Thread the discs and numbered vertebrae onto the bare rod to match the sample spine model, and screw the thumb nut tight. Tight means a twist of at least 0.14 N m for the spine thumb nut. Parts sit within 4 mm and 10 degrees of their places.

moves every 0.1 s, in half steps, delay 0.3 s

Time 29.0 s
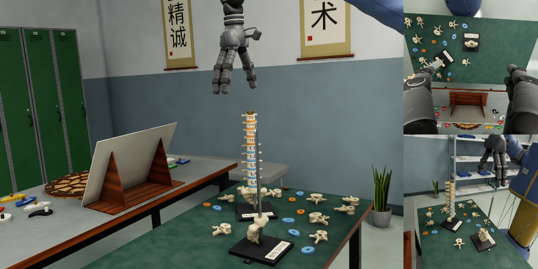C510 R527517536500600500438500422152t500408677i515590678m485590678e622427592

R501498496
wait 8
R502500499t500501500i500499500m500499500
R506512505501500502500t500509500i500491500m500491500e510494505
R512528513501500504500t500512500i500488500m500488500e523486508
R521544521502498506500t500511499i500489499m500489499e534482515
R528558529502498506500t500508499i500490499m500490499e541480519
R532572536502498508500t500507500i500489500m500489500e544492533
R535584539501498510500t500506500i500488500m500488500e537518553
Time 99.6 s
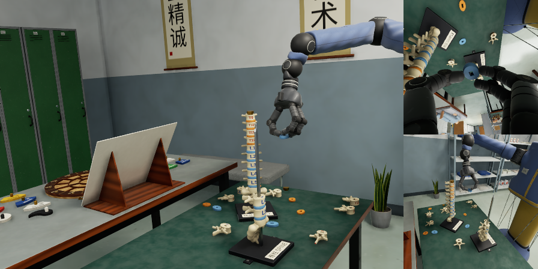C510 R569563577476590465559485420022t500476659i515524660m485518659e688471651

R453422420500504500500
R449430417502504499500i500496498
R446442412502504499500t500502499e423458461
R443454409501504502500e422462457
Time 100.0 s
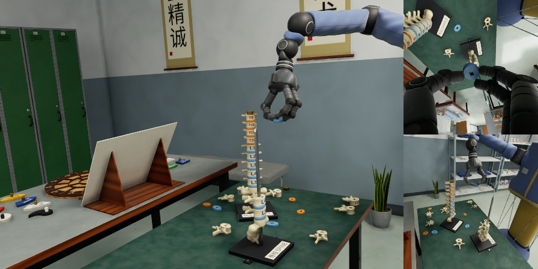C510 R560546562475591466556485419022t500476659i515524660m485518659e675460644

R441472405m500500501e418472456
R441488405501502502500
R447506416
R457520434
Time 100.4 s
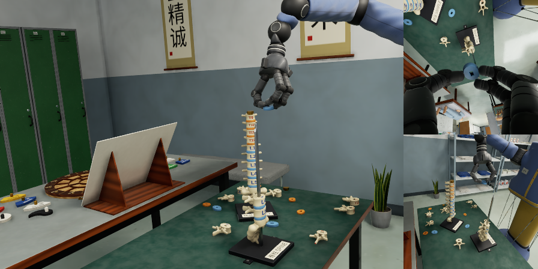C510 R549535544475591468553486417023t500476659i515524660m485518659e657451635

R474526456t500503499
R485524473m500500499
R496516487t500504498i500495498m500499499
R498510494t500503499i500496499
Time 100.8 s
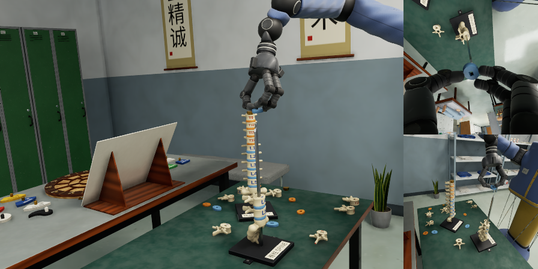C510 R538537528475591468553486416023t500476659i515524660m485518660e642452627

Rt500502499m500501500
R501500496
R501498496
hold
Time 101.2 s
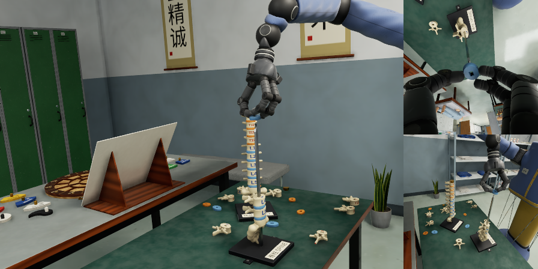C510 R537541526474591468553486416022t500476659i515524660m485517659e640453627

hold
R499504498e503504503
R500510500498500499500e504510507
R501512498
R501510498
